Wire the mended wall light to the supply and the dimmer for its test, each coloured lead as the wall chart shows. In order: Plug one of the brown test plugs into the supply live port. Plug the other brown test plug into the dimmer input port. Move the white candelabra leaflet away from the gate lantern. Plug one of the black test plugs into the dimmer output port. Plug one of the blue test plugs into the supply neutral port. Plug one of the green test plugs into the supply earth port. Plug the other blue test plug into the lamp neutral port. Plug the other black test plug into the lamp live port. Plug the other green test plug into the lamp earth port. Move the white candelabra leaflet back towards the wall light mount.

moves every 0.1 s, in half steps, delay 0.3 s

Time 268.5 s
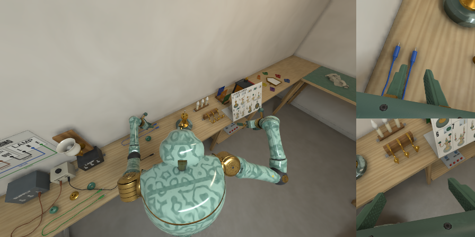C551 R621689391486578561598500522110e633687297 L435744422546582534560499420031e419716334

L500498500e486498498
Le464490496
Le448482493
L498498499e443474494
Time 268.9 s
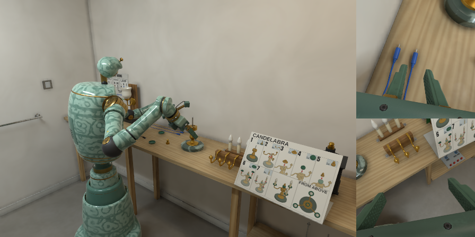C518 R515606520555578531549500413110e429603481 L492661706546582466441500420031e403632696

Le479470551
L500496500e483468548
Le485464545
Le487462542
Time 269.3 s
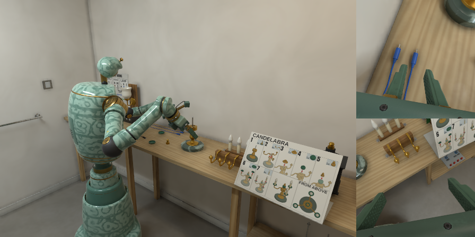C518 R515606520555578531549500413110e429603481 L492661706546582467441500419031e399628705

Le489458538
Le492464531
hold
hold
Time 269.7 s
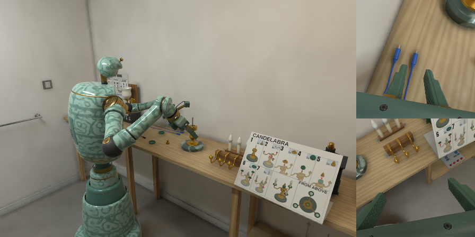C518 R515606520555578531549500413110e429603481 L492661706546582467441500419031e396621714

hold
L507520497500502500500
L514540490500504500500
L519552486500506500500
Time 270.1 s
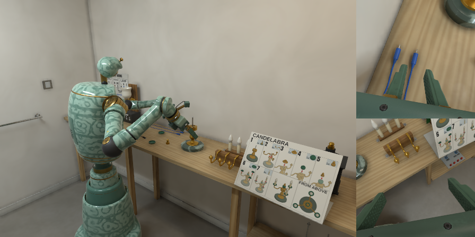C518 R515606520555578531549500413110e429603481 L492661706546582466441500420031e395617718

L522552485500508500500
L521548483
L520540484
L515532488501502498500
